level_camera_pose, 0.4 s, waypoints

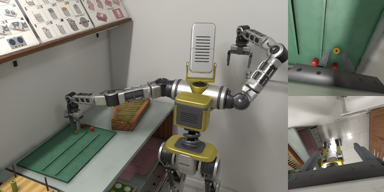R 578 526 1575, 0 100 0, 90 0 -44, 110. L -449 902 1475, 0 100 0, -90 0 45, 38. Base. Camera 960, 0 42 91, 100 1 0
R644632644500600500590500456110 L388726619500600500410500545038 B500500500

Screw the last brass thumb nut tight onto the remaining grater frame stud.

R644631644 L387733619500600500410500544038
